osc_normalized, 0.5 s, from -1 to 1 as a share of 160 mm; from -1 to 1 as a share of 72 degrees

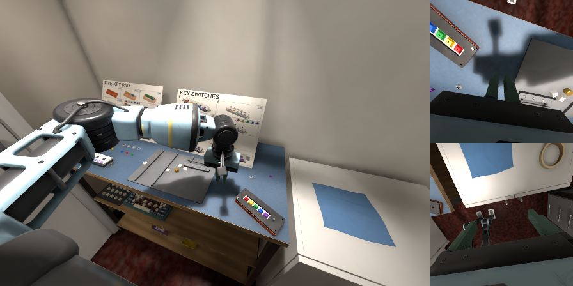R 415 -377 200, 0 0 -100, 0 -100 0, 110. L 527 114 52, 0 0 -100, -3 100 0, 12. Base. Camera 194 28 472, 76 25 -60, 32 -95 0

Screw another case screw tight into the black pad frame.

[0.000, 0.000, 0.000, 0.000, 0.000, 0.000, -1.00, 0.171, 0.320, -0.001, -0.003, -0.002, 0.697, 0.77, 0.000, 0.000, 0.000]
